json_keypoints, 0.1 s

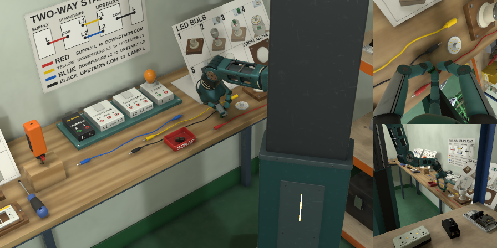R 301 313 36, 35 -27 -90, -17 -96 22, 14, tips 0 -16 152, 13 7 151, -13 8 152. Base. Camera -1312 -44 1240, 76 23 -61, 25 -97 -6
{"arm": {"points": [259.2, 344.7, 143.8, 303.9, 328.8, 32.3, 298.1, 296.3, 39.8], "thumb": [0.0, -15.5, 152.1], "index": [12.6, 7.3, 151.4], "middle": [-13.4, 7.8, 152.4]}, "base": [0.0, 0.0, 0.000]}

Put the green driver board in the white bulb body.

{"arm": {"points": [259.2, 344.7, 152.8, 303.6, 327.4, 41.6, 298.3, 297.8, 48.4], "thumb": [0.0, -13.7, 151.4], "index": [12.5, 6.8, 151.2], "middle": [-10.9, 6.0, 151.6]}, "base": [-0.1, 0.0, 0.000]}
